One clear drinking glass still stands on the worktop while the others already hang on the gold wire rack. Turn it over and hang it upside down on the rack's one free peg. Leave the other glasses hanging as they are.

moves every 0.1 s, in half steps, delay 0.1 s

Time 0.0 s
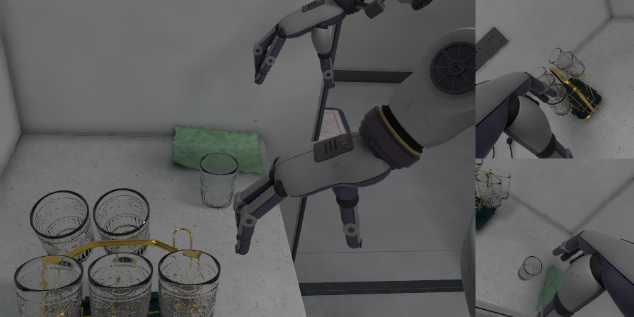C535 R528600453501600500400501508106t516488636i528615637m505616638r482616634 L521601354500600500600500492106t517512636i528385637m506384638r482384634

hold
R496508505494502502500
R492522513483506507500
R487540519471508511500
R482552523463510514500
R481558525459514514500
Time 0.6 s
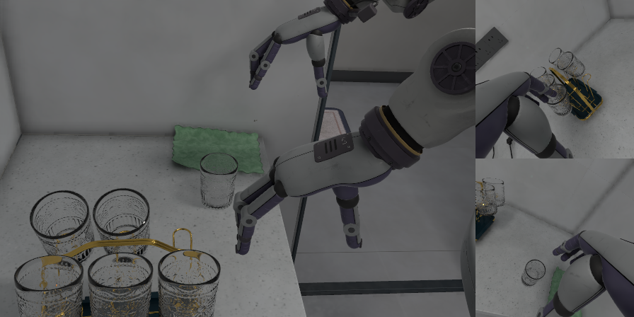C535 R525608456493598480401496514106t516488636i528615637m505616638r482616634 L521601354500600500600500492106t517512636i528385637m505384638r482384634

R483560524457514516500
R481560525458514517500
R482560527460514516500
R486560525460514516500
R487560524459516514500
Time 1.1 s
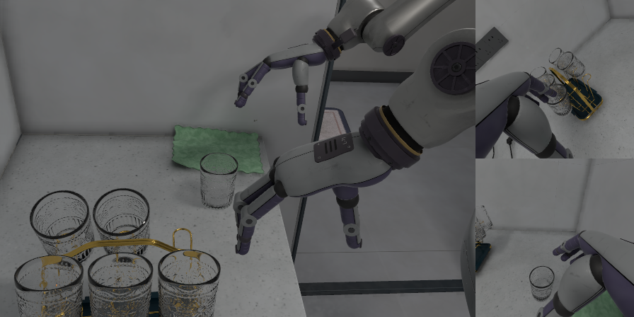C535 R520622461477583449405491529106t516488636i528615637m505616638r482616634 L521601354500600500600500492106t517512636i528385637m506384638r482384634

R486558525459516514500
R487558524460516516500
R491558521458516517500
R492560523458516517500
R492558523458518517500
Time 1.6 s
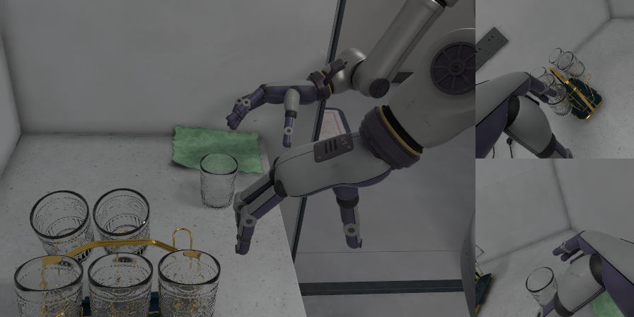C535 R516637467456553427412492547106t516488636i528615637m506616638r482616634 L521601354500600500600500492106t517512636i528385637m505384638r482384634

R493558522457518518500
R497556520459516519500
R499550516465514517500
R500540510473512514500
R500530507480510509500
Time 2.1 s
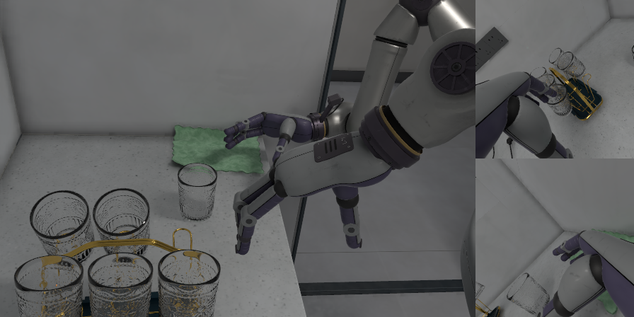C535 R514651472439517422421498562106t516488636i528615637m505616638r482616634 L521601354500600500600500492106t517512636i528385637m505384638r482384634

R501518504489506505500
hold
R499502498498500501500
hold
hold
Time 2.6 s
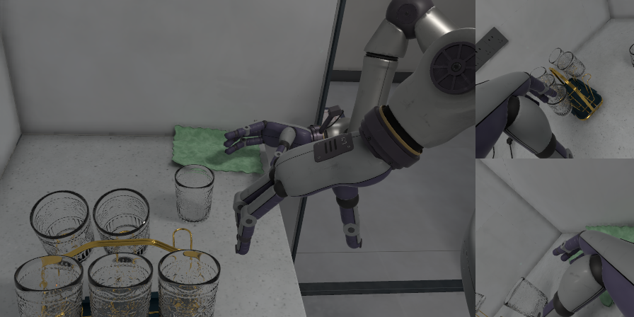C535 R514654473436508424424500565106t516488636i528615637m505616638r482616634 L521601354500600500600500492106t517512636i528385637m506384638r482384634

R489502488
R472506471
R456510455
R446514445
R443516440
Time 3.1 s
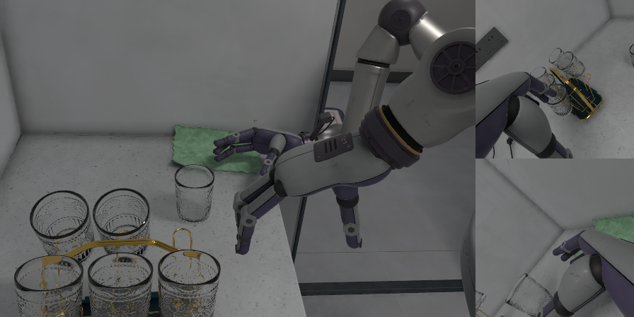C535 R505656464436508424423500564106t516488636i528615637m506616638r482616634 L521601354500600500600500492106t517512636i528385637m506384638r482384634

R441516437
R442514438
R443514437
R451512444
R461510454
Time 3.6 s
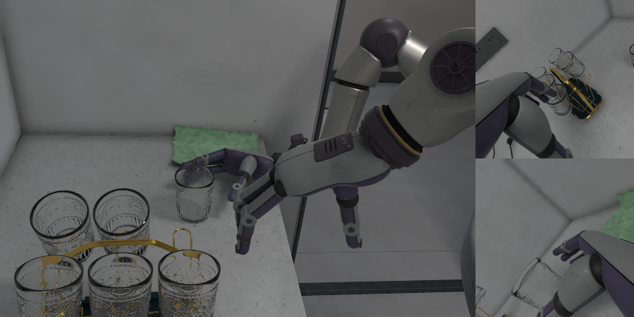C535 R491660448436508423423500564106t516488636i528615637m506616638r482616634 L521601354500600500600500492106t517512636i528385637m506384638r482384634

R472504471
R482502478
R492502489
hold
hold
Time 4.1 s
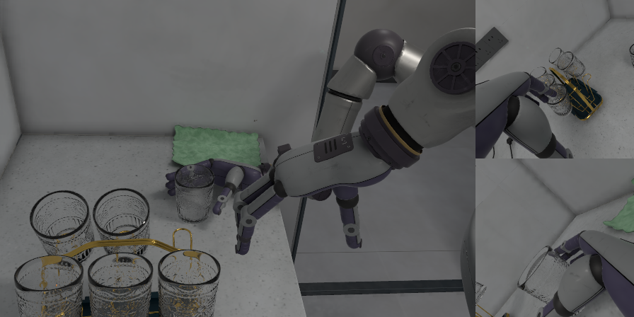C535 R485661442436509424424500564106t516488636i528615637m506616638r482616634 L521601354500600500600500492106t517512636i528385637m505384638r482384634

hold
Rt500506501i499494501m500494500r501494500
Rt500511501i499489501m500488500r501488500
Rt500511501i499487500m500488500r501488500
Rt500512500i499489500m500488500r501489500
Rt500511500i499490500m500488500r501488500
Rt500511500i499489500m500488500r501488500
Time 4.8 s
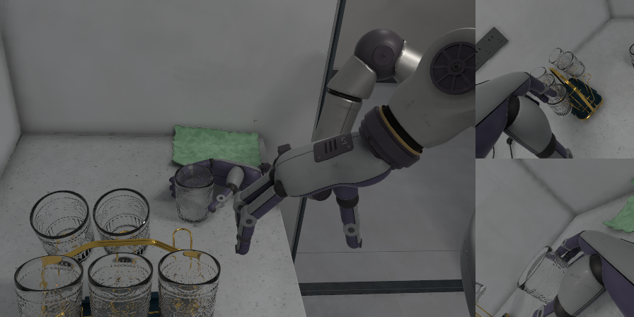C535 R485661442436509424424500564085t517500637i527601638m505603638r484603634 L521601354500600500600500492106t517512636i528385637m506384638r482384634

Rt500512500i499490500m500488500r501489500
Rt500511500i500502500m500488500r501489500
Rt500505500i500499500m500500499r500498500
Rt501516499i500493500m500498499r500498500
Rt501527497i499486499m500495498r500498499
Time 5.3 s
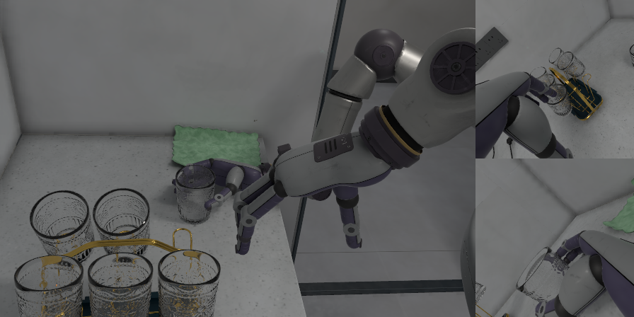C535 R485661442436509424424500564067t517509637i526593638m506593638r485591634 L521601354500600500600500492106t517512636i528385637m505384638r482384634

Rt501527497i499486499m500493499r500496499
R500486500501500502500t501528496i499484498m500490498
R500466500506498505500
R500450493515494514500
R498442484524492524500i499486499m500491499
R496442476531490534500
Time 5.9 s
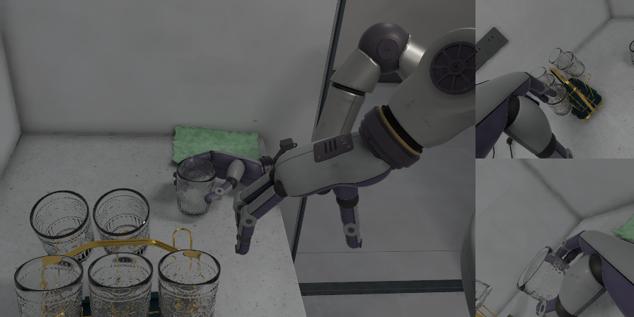C535 R485653441437510423422488562066t516510637i526592638m506592637r485591634 L521601354500600500600500492106t517512636i528385637m505384638r482384634

R495446472538490540500
R497452468538490544500
R497456465537492545500
R497462468536494543500
R499464467536494543500
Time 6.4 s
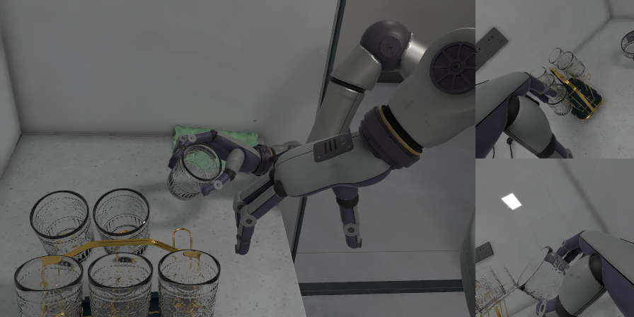C535 R484641433439514422430444545066t516510637i526592638m505592638r485591634 L521601354500600500600500492106t517512636i528385637m506384638r482384634

R500466466535492546500
R500468466535494546500
R501470467533494547500
R503470466532494546500
R503472466532494546500
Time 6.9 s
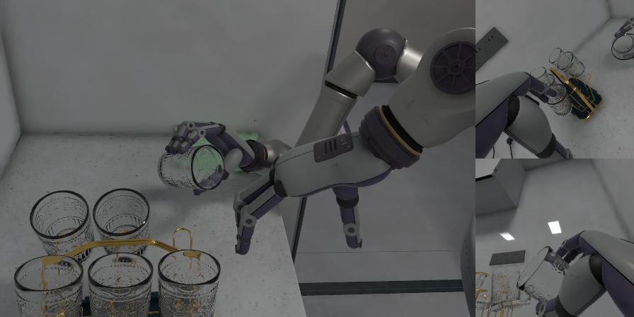C535 R484631422437513423465407512066t517510637i526592638m505592638r485590634 L521601354500600500600500492106t517512636i528385637m505384638r482384634

R502472464533494547500
R503476466532496549500
R505476465532496549500
R505478465532494549500
R503478466532494549500
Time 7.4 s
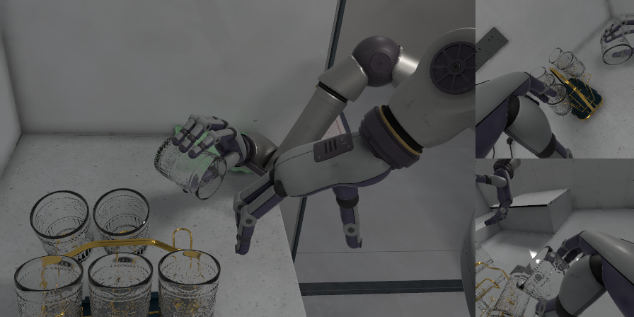C535 R485624414435509424505401484066t517510637i526592638m505592638r485590634 L521601354500600500600500492106t517512636i528385637m505384638r482384634

R505478465532496549500
R506478467529496548500
R506480467529496548500
R506484467529496548500
R507484465528496551500
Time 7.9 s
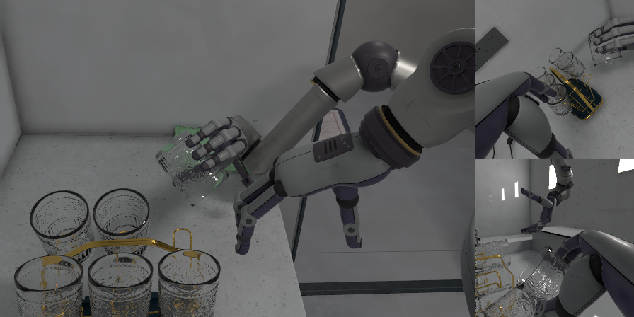C535 R486618404436502423549424458066t518510637i526593638m506591638r485590634 L521601354500600500600500492106t517512636i528385637m506384638r482384634

R506486467528496551500t499528496
R506490467530496550500
R507494465529494548500
R506498467527494545500
R504502470522496538500
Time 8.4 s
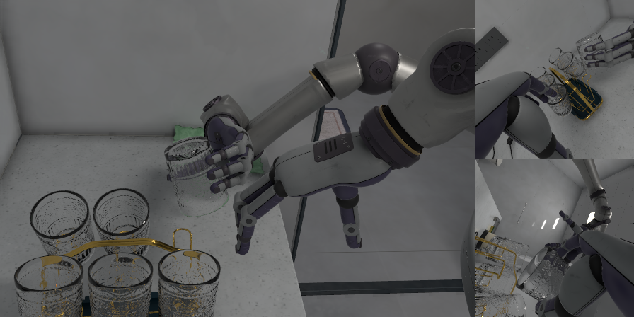C535 R488615394441494420578469445066t518510637i526593638m505592638r485590634 L521601354500600500600500492106t517512636i528385637m505384638r482384634

R504502478516496530500
R503502483513496522500
R500502490509498513500
hold
R500500500t498528496i499485499
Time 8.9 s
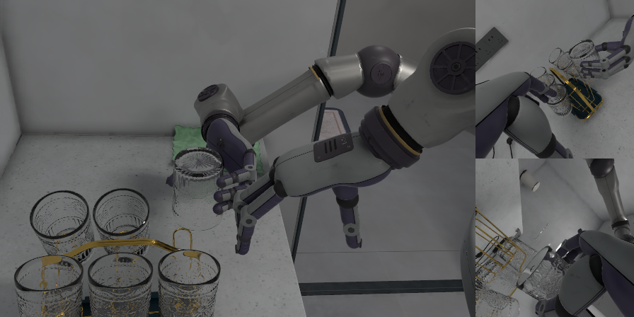C535 R489615388446491417584500445066t518510637i526593638m505592638r485590634 L521601354500600500600500492106t517512636i528385637m505384638r482384634

hold
hold
R497506495
R489514488
R486530483
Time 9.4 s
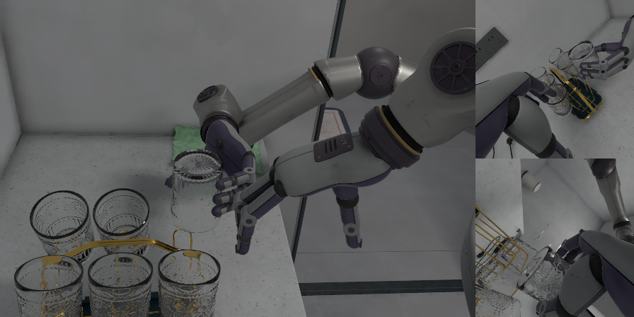C535 R488617387446491417584500445066t517510637i526593638m506592638r485591634 L521601354500600500600500492106t517512636i528385637m506384638r482384634

R487544485
R489554488
R491556494
R495558496
R496558498
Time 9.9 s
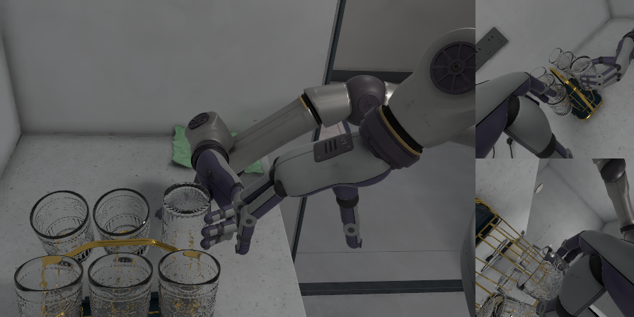C535 R486630384446491417584500445066t517510637i526593638m505592638r485591634 L521601354500600500600500492106t517512636i528385637m506384638r482384634

R497554500
R497550500
R497536500
R497526500
R500518500
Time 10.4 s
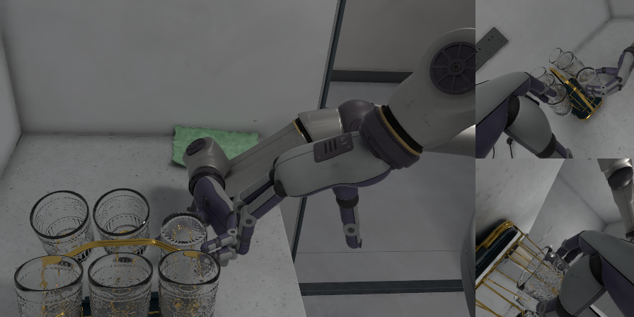C535 R485643384446491417584500445066t517510637i526593638m506592638r485591634 L521601354500600500600500492106t517512636i528385637m506384638r482384634

R500512500
R498504501
hold
R500502500502500499500
hold
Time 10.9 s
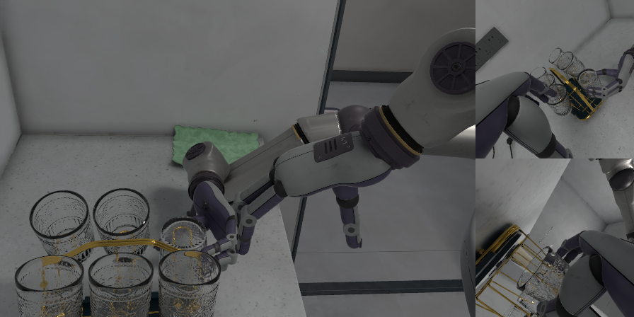C535 R485645384446491417584500445066t516510637i526593638m506592638r485591634 L521601354500600500600500492106t517512636i528385637m505384638r482384634

Rt501526496i500486499r500496500
Rt500513499i500494500m500496499r500498500
Rt501500500i500501500m500501500r500501500
Rt500499500
Rt500499500i500502500m500502500r500502500
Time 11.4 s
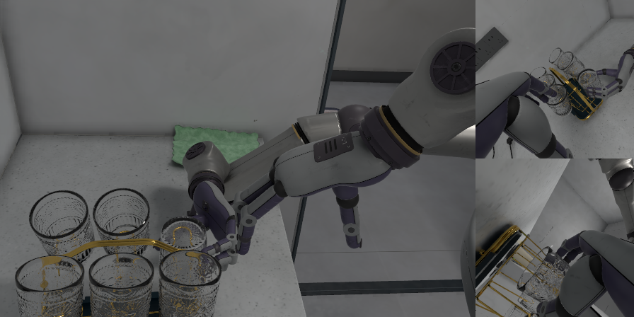C535 R485645384446492417584500445069t515508637i526594638m506593638r485592634 L521601354500600500600500492106t517512636i528385637m506384638r482384634

Rt500499500i500502500m500502500r500502500
Rt500497500i500503500m500503500r500504500
Rt501493500i501506500m500506500r499508500
Rt501495500i500504500
Rm500504500
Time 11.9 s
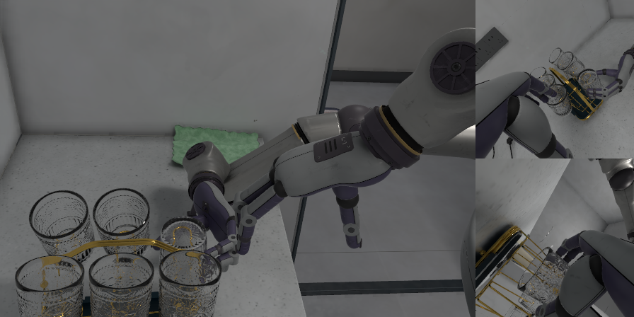C535 R485645384445492417584500445080t516502637i527600638m505599638r484600634 L521601354500600500600500492106t517512636i528385637m505384638r482384634

hold
R505500507
R513500518
R521498534
R533496547
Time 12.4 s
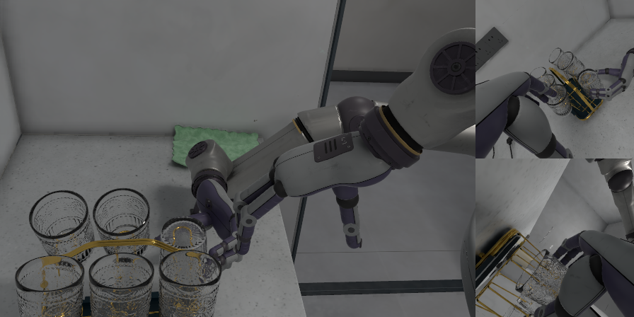C535 R487645386445492417584500445082t516502637i527600638m505600638r484601634 L521601354500600500600500492106t517512636i528385637m506384638r482384634

R541490562
R547480570
R546472568
R540466557
R525474536
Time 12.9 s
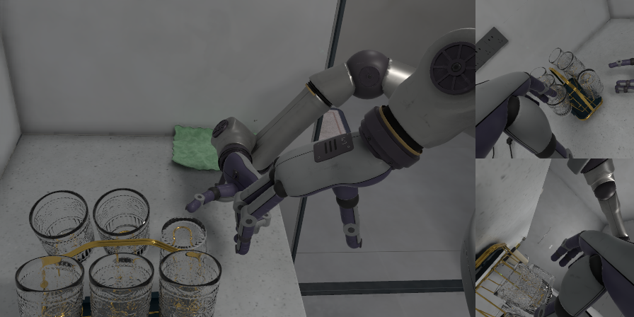C535 R498640404445492417583500445082t516502637i527600638m505601638r484601634 L521601354500600500600500492106t517512636i528385637m505384638r482384634

R510488515
hold
R498500501
hold
hold
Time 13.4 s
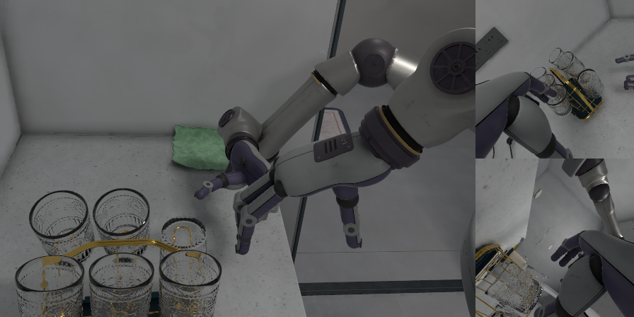C535 R500638407445492417584500445082t516502637i527600638m505601638r484601634 L521601354500600500600500492106t517512636i528385637m505384638r482384634

hold
hold
hold
hold
hold
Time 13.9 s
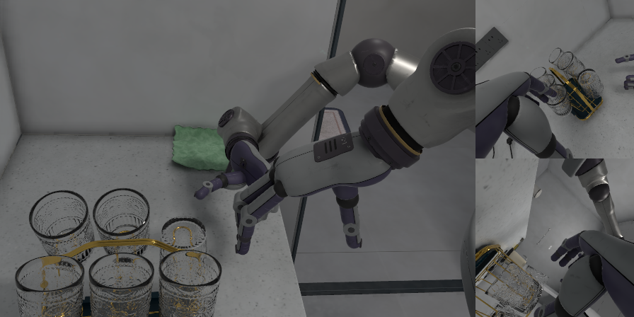C535 R500638407445492417584500445082t516502637i527600638m505601638r484601634 L521601354500600500600500492106t517512636i528385637m505384638r482384634

hold
hold
hold
hold
hold
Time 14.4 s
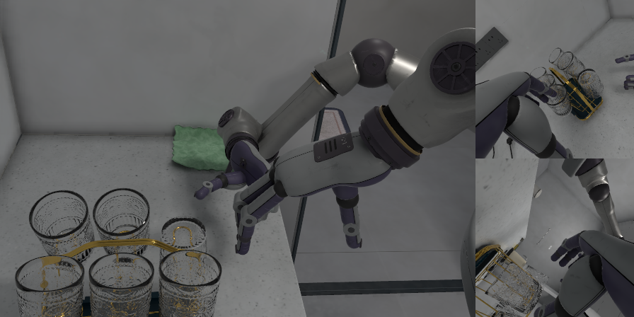C535 R500638407445492417584500445082t516502637i527600638m505601638r484601634 L521601354500600500600500492106t517512636i528385637m506384638r482384634

done
